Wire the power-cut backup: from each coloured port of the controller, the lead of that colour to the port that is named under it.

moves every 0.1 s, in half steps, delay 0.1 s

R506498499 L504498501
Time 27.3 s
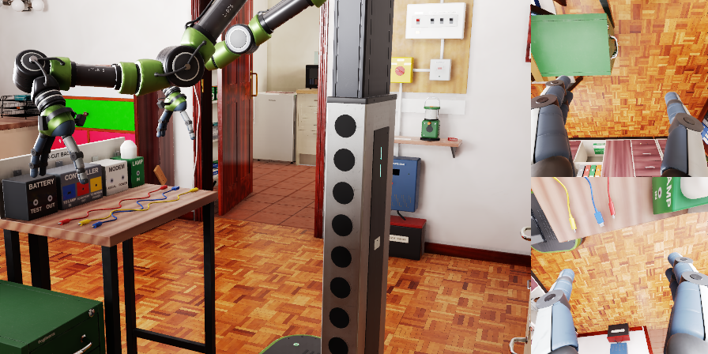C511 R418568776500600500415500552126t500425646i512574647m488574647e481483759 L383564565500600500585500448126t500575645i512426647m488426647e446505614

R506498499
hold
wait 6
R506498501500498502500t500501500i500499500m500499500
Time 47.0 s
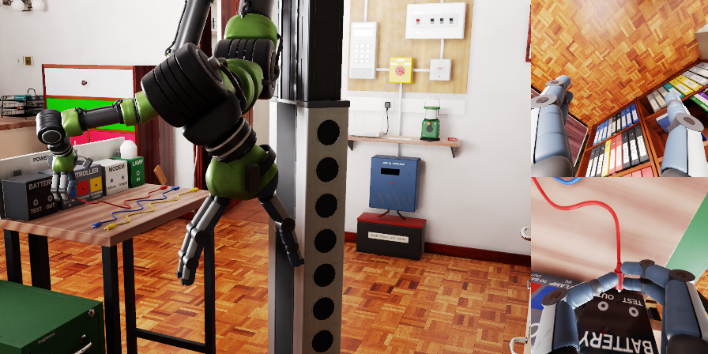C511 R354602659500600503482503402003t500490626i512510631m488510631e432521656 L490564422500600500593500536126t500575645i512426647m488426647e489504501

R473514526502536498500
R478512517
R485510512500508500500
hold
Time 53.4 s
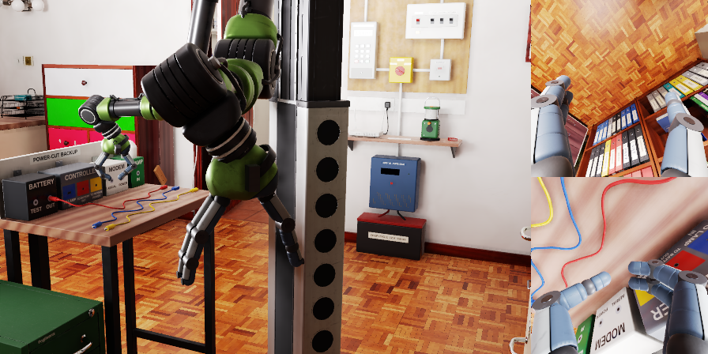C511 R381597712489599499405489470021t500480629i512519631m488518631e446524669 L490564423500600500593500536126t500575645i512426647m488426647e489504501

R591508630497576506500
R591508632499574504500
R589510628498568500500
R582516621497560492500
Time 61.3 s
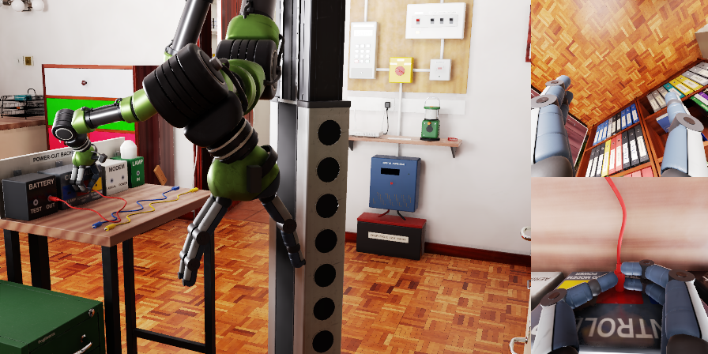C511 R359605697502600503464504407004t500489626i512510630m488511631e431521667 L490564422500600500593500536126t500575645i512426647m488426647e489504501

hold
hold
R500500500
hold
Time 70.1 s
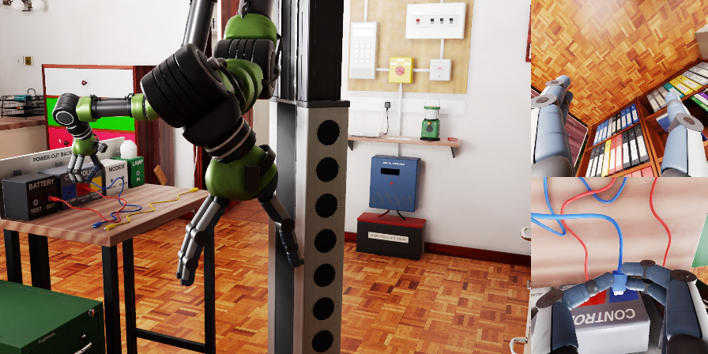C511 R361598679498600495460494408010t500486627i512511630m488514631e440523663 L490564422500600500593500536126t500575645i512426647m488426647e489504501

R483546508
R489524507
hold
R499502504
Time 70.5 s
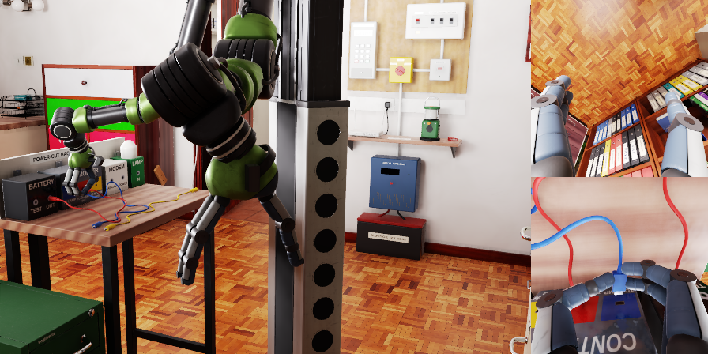C511 R359604679497600494462493408010t500486627i512511630m488514631e436522663 L490564423500600500593500536126t500575645i512426647m488426647e489504501

hold
hold
hold
hold
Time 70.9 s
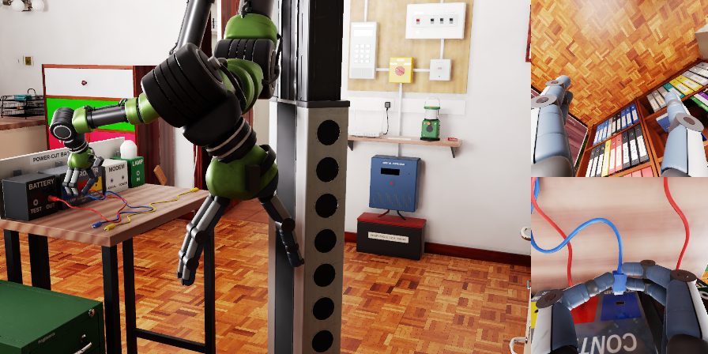C511 R359604679497600494462493408010t500486627i512511630m488514631e436522663 L490564422500600500593500536126t500575645i512426647m488426647e489504501

R497500506494494503500
R491500509490488503500
R489500511487482506500
R488500514487482506500
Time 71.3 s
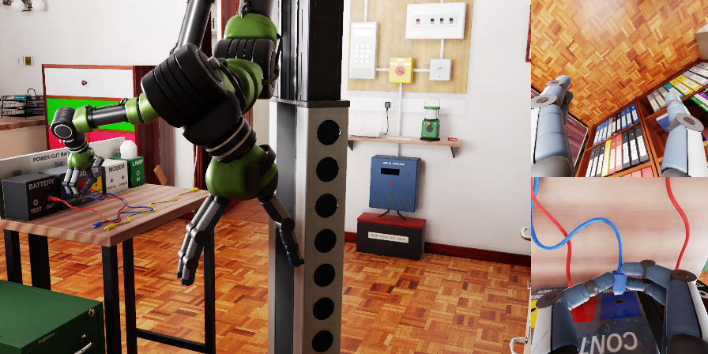C511 R357604680496599490467489406010t500486627i512511630m488514631e436522664 L490564422500600500593500536126t500575645i512426647m488426647e489504501

R485500512
R483498512494494503500
R483498510
R485500510
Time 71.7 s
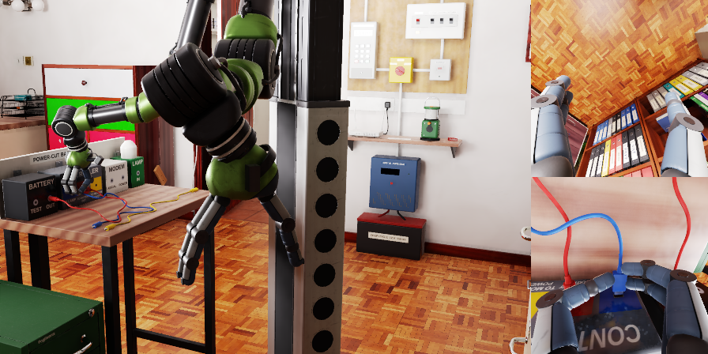C511 R355604682495599485473484405010t500486627i512511630m488514631e435522665 L490564423500600500593500536126t500575645i512426647m488426647e489504501

R483498510
R479496513
R476494515
R470494516
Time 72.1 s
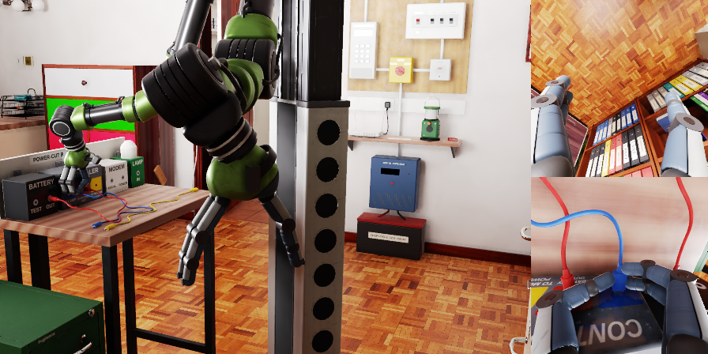C511 R353604683496599484473484405010t500486627i512511630m488514631e432521665 L490564422500600500593500536126t500575645i512426647m488426647e489504501

R470494516
R473496513
R483496510
R493498505
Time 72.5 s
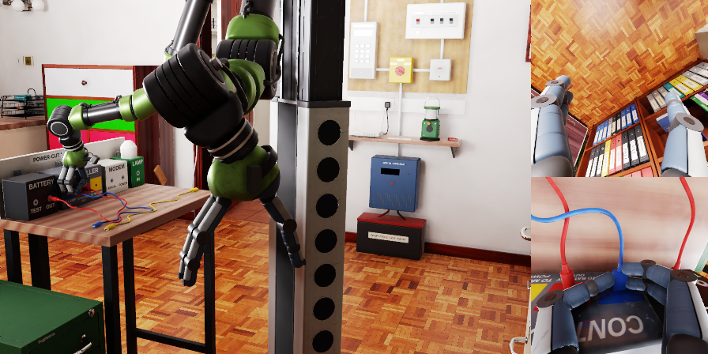C511 R352604683496599485473484405010t500486627i512511630m488514631e430520666 L490564422500600500593500536126t500575645i512426647m488426647e489504501

R498498502
R502500500
R502498502
R502498502
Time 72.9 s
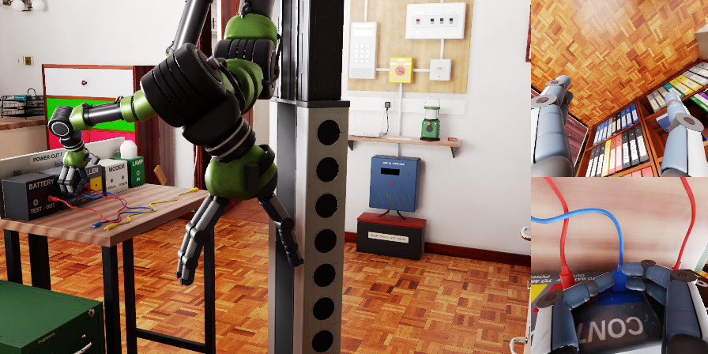C511 R352604683495599485473484405010t500486627i512511630m488514631e432521665 L489564423500600500593500536126t500575645i512426647m488426647e489504501

hold
hold
Rt500506498i500494497m500492496
hold
Rt500505498i500496497m500493496
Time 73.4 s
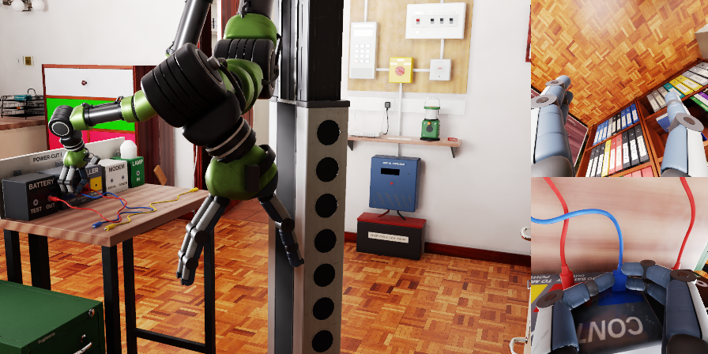C511 R352604683495599485473484405010t500486627i512511630m488514631e432521665 L490564422500600500593500536126t500575645i512426647m488426647e489504501

Rt500500499i500502499m500499498
Rt500494502i500508500m500505499
Rt500492502i500510500m500507499
Rt500492503i500510501m500507500
Rt500496501i500506501m500504500
Ri500502500
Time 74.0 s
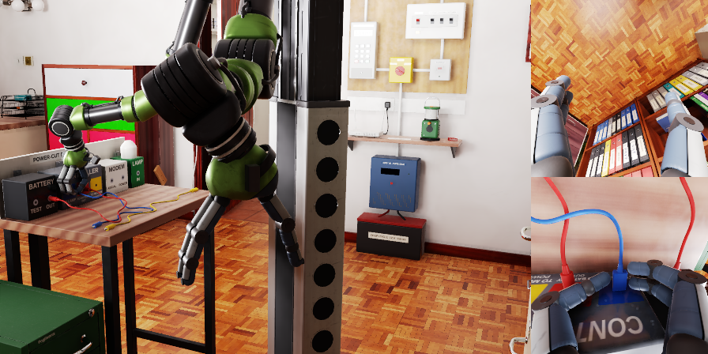C511 R352604683495599485473484405026t500478629i512521630m488521630e433521665 L490564423500600500593500536126t500575645i512426647m488426647e489504501

hold
R502496502
R504488500
R512476497
R523464489
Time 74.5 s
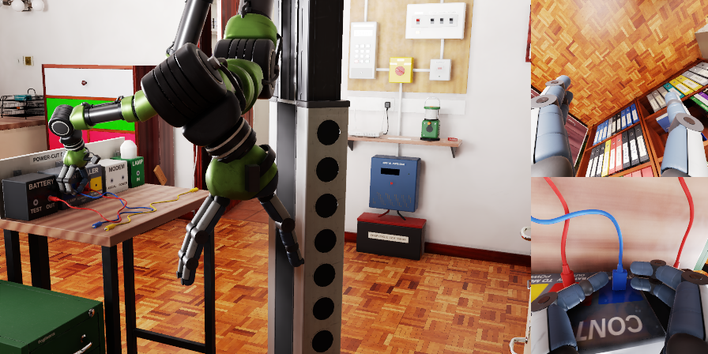C511 R352603683495599485473484405027t500478629i512522630m488521630e434522665 L490564423500600500593500536126t500575645i512426647m488426647e489504501

R535460473500488500500
R547466454502468500500
R554480435504444500500
R557494424506426499500
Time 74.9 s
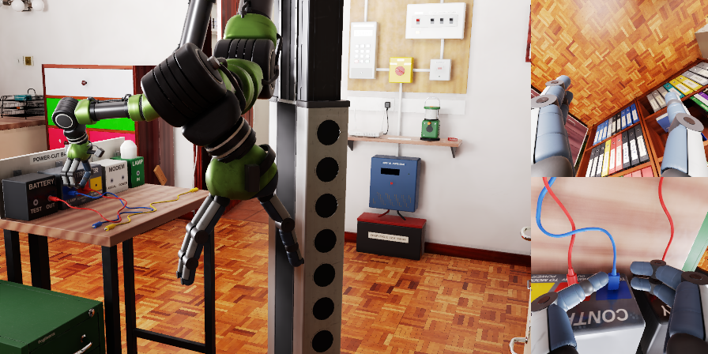C511 R358597677496599485483485403027t500478629i512522630m488521630e444524663 L490564423500600500593500536126t500575645i512426647m488426647e489504501

R555506421506416499500
R551510423506410501500
R549512425506408503500
R549512425506408503500
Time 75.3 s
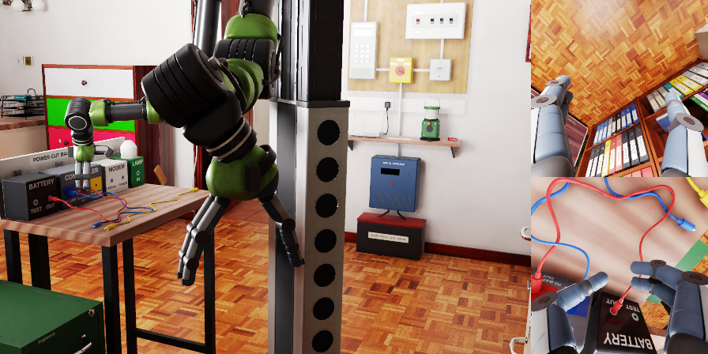C511 R368598664503599489531489406027t500478629i512522630m488521630e458525662 L490564422500600500593500536126t500575645i512426647m488426647e489504501

R551512425507408505500
R551512423505408505500
R551514423503412506500
R549516425503420506500
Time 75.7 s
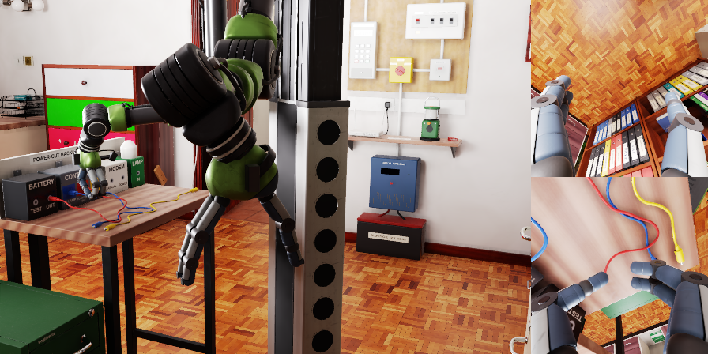C511 R376600651505600496576494435027t500478629i512522630m488521630e469525665 L490564422500600500593500536126t500575645i512426647m488426647e489504501

R542522432500434504500
R529530442500450504500
R517532456498468502500
R507528473
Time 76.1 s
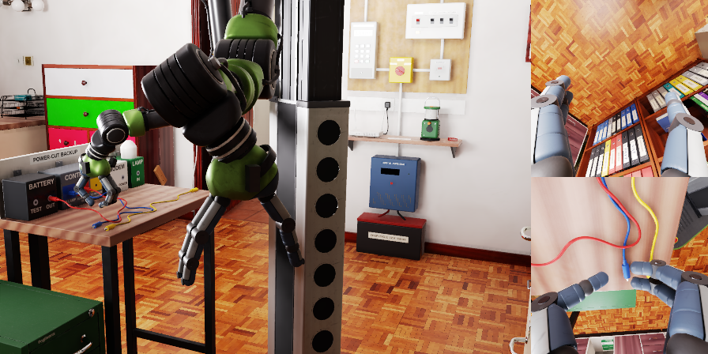C511 R383604639503600500595497468027t500478629i512522630m488521630e473524668 L490564422500600500593500536126t500575645i512426647m488426647e489504501

R500518486
hold
hold
hold
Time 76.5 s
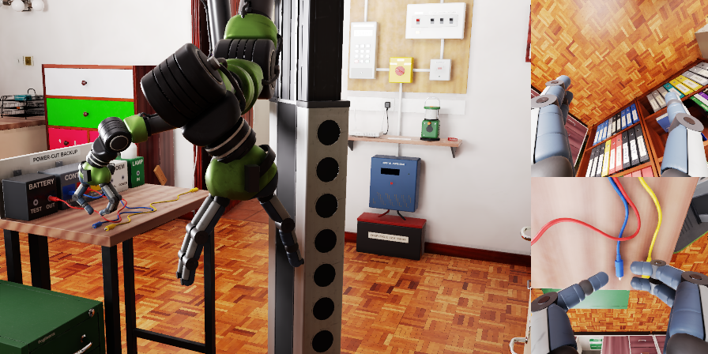C511 R383607636503600499596497472027t500478629i512522630m488521630e472524668 L490564422500600500593500536126t500575645i512426647m488426647e489504501

hold
R502516502500504500500t500501500m500499500
R502530502500506500500t500505498i500497499m500497499
R502540502500506500500t500502499i500499500m500499500
R500540502t500505498i500496499m500496499
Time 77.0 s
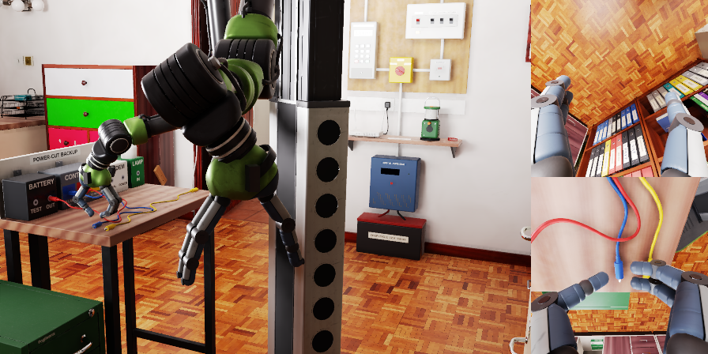C511 R383610636503600499595497470024t500480629i512521630m488520630e471524668 L490564422500600500593500536126t500575645i512426647m488426647e489504501

R500536502t500500501i500500501m500499500
R500528502t500504498i500497499m500496499
R502516502t500500501i500499500m500499500
Rt500499501i500499500m500501501
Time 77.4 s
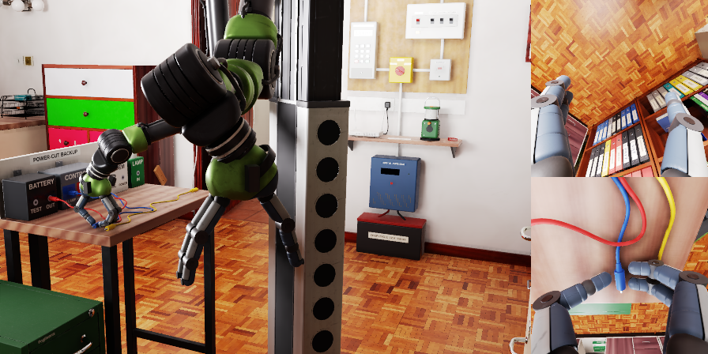C511 R383616636503600499595497469018t500483627i512519630m488517629e469525667 L490564422500600500593500536126t500575645i512426647m488426647e489504501

Rt500497503i500500501
Rt500496503
Rt500496504
Rt500496504
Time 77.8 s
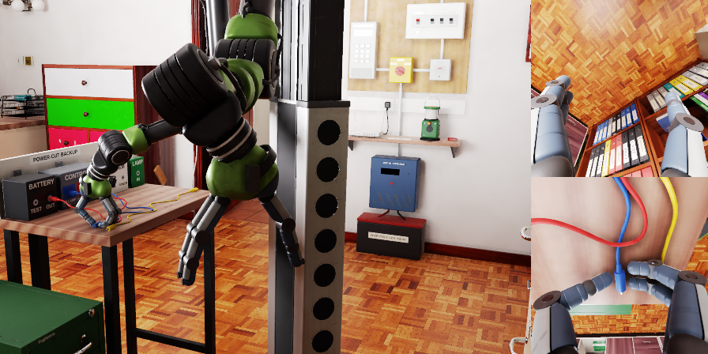C511 R383616636503600499595497469019t500483627i512518630m488518630e469525667 L490564422500600500593500536126t500575645i512426647m488426647e489504501

Rt500502502i500495500m500495500
Rt500503502
Ri500495500
Rt500503501i500495500m500495500
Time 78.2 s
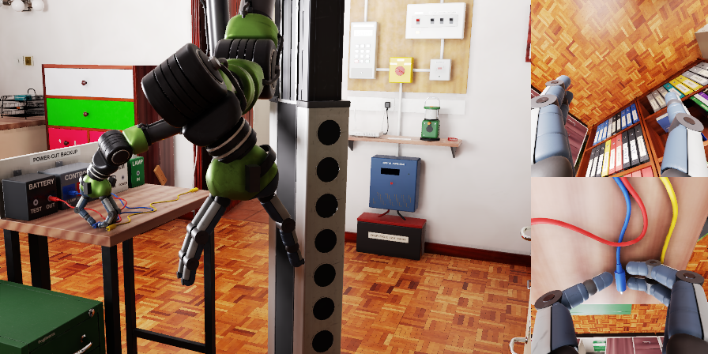C511 R383616636502600499595497469013t500485628i512515630m488515630e469525667 L490564423500600500593500536126t500575645i512426647m488426647e489504501

Rt500503501i500495500m500495500
Rt500501501i500495500
Rt500501500i500499499m500499499
Rt500506497i500495497m500495497
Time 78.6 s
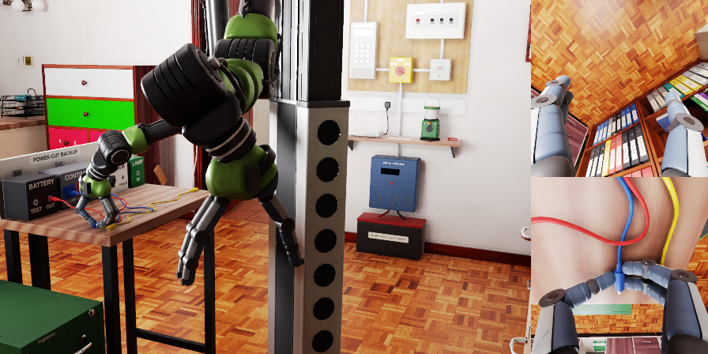C511 R383616636502600499595497469008t500486628i512511631m488512631e469525667 L490564422500600500593500536126t500575645i512426647m488426647e489504501

Rt500512493i500492494m500491494
Rt500512492i500490494m500490494
R504498501t500511493
R506486501t500511494i500490495m500490495
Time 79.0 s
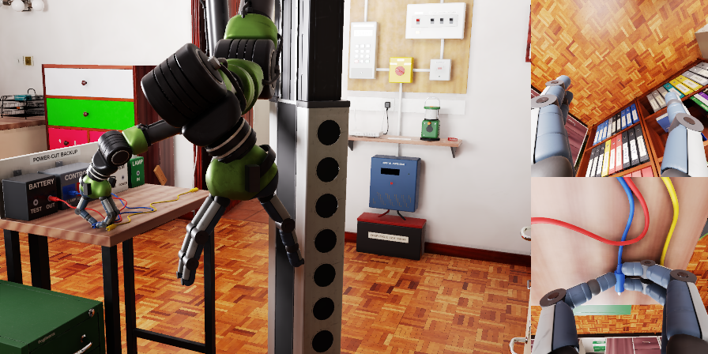C511 R383616636503600499595497469005t500489626i512511629m488511630e469525667 L490564422500600500593500536126t500575645i512426647m488426647e489504501

R514472496500504500500
R525458491500510500500
R540456485500522502500
R552460481500536502500
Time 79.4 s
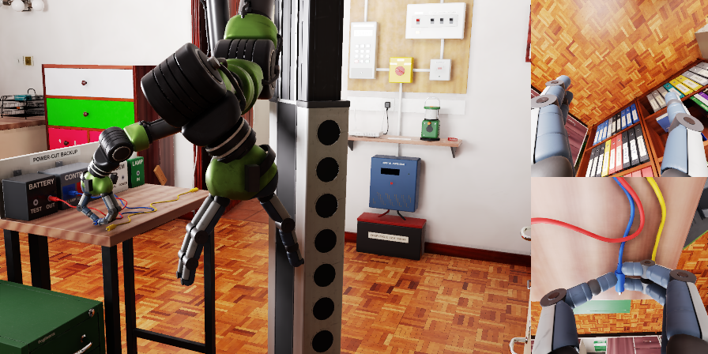C511 R386611635503600499594497466005t500489626i512511630m488511630e472524669 L490564422500600500593500536126t500575645i512426647m488426647e489504501

R553458491500548502500
R544444513500554502500
R522432544500556500500
R495426575502556500500
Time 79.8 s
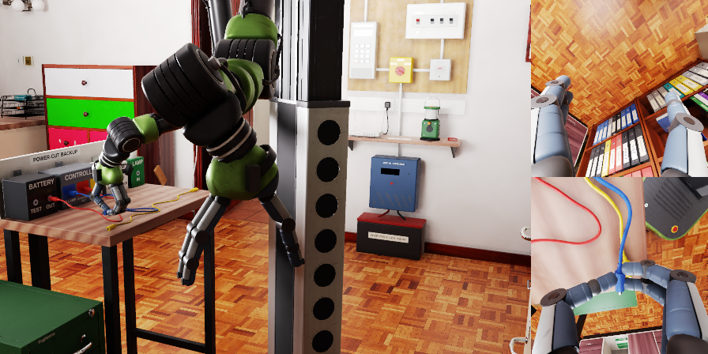C511 R394603634501600499581499442005t500489627i512511630m488511630e476523673 L490564422500600500593500536126t500575645i512426647m488426647e489504501

R478432601502556500500
R468444619502554500500
R468458631502554502500
R469472637504554501500
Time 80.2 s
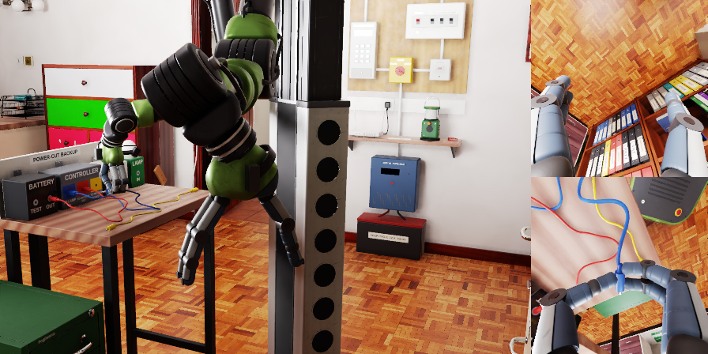C511 R390592651500600498558499419005t500489627i512511630m488511630e479523669 L490564423500600500593500536126t500575645i512426647m488426647e489504501

R475482640504552501500
R486490643504552500500
R498494645504550500500
R510496646504548500500
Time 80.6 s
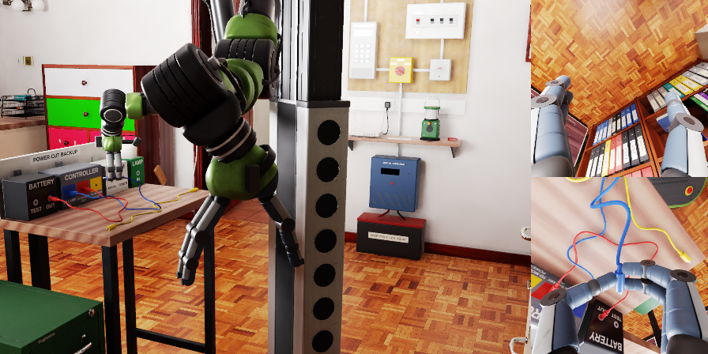C511 R386589674500600499530500405005t500489626i512511630m488511630e477524662 L490564422500600500593500536126t500575645i512426647m488426647e489504501

R522498646504546500500
R534500645504544500500
R540502644504542500500
R544504642504540500500
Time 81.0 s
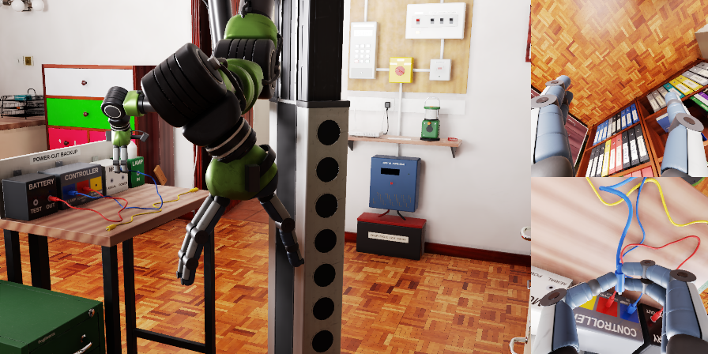C511 R389588698500600501503501400005t500489626i512511630m488511630e473524658 L490564422500600500593500536126t500575645i512426647m488426647e489504501

R544504642504536500500
R542504642504532500500
R540506644504530500500
R538508646504526500500
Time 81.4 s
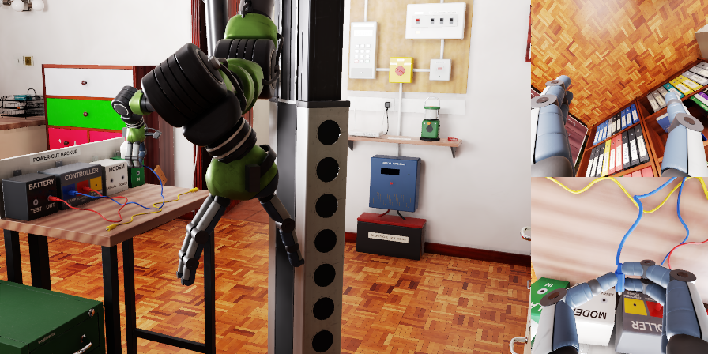C511 R396589721500600502482502402005t500489627i512511630m488511630e465525658 L490564422500600500593500536126t500575645i512426647m488426647e489504501

R530514647502522498500
R522524646502518498500
R507538634502512498500
R490556614502508500500
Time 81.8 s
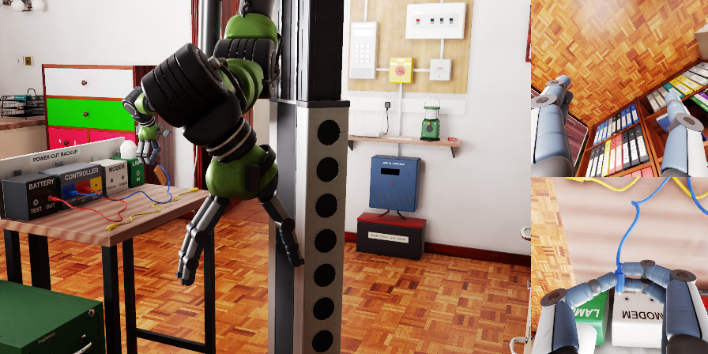C511 R401592745501600502469502405005t500489627i512511630m488511630e454525668 L490564422500600500593500536126t500575645i512426647m488426647e489504501

R478564585502504500500
R473564558
R474550533
R478534519
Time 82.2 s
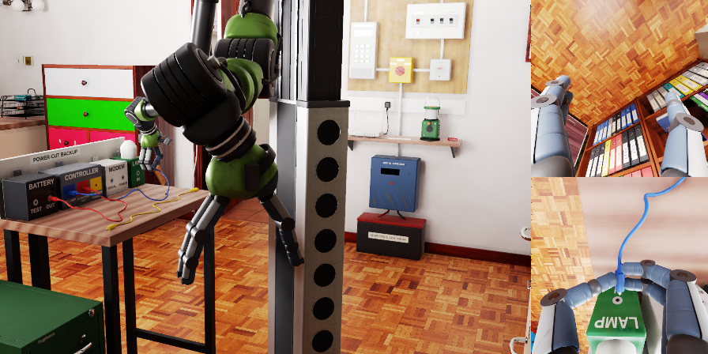C511 R397603760501600502466503406005t500489627i512511630m488511630e444522680 L490563423500600500593500536126t500575645i512426647m488426647e489504501

R485518510
hold
hold
R500500502
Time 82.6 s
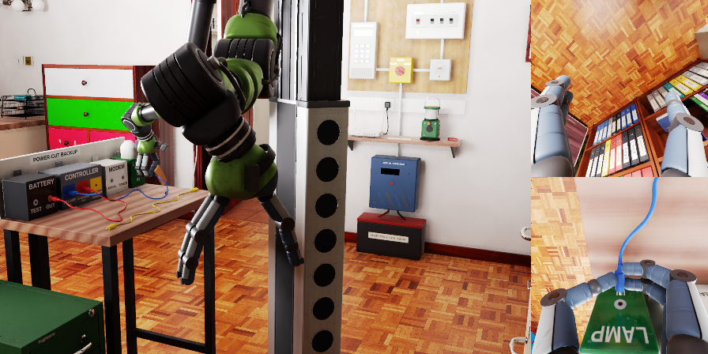C511 R395605761501600503466503406005t500489627i512511630m488511630e442521682 L490564423500600500593500536126t500575645i512426647m488426647e489504501

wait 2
R491500505500500502500
R481500510500500504500
R475500513
R479500511
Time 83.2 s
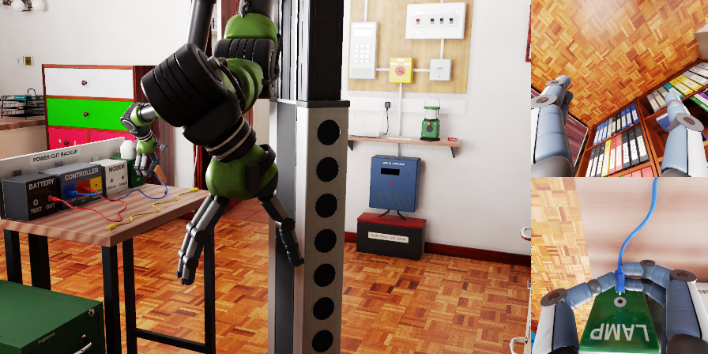C511 R393605762500600503466503406005t500489627i512511630m488511630e441521683 L490564423500600500593500536126t500575645i512426647m488426647e489504501

R481500510
R485500510
R483498510
R477494513
